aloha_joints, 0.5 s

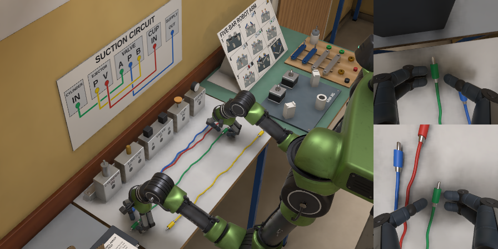R joints -5 7 111 -3 -76 165, 569 -212 7, 7 -21 -97, -96 -26 -1, 27, tips 0 -23 129, 12 22 130, -12 22 130. L joints 10 10 107 6 -75 153, 581 326 5, 6 22 -97, 97 -23 1, 27, tips 0 23 129, 12 -22 130, -12 -22 130. Torso joints 522. Base. Camera -97 996 1384, 41 -59 -70, -82 -57 0
[0.171, 0.172, 1.871, 0.097, -1.312, 2.665, 0.22, 0.000, 0.023, 0.129, 0.012, -0.022, 0.130, -0.012, -0.022, 0.130, -0.093, 0.130, 1.931, -0.058, -1.326, 2.877, 0.22, 0.000, -0.023, 0.129, 0.012, 0.022, 0.130, -0.012, 0.022, 0.130, 0.522, 0.000, 0.000, 0.000]

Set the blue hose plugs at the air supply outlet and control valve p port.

[0.208, 0.193, 1.814, 0.162, -1.320, 2.708, 0.23, 0.000, 0.023, 0.129, 0.012, -0.022, 0.130, -0.012, -0.023, 0.131, -0.050, 0.145, 1.884, 0.016, -1.327, 2.914, 0.22, 0.000, -0.023, 0.129, 0.012, 0.022, 0.130, -0.012, 0.022, 0.130, 0.521, 0.000, 0.000, 0.000]
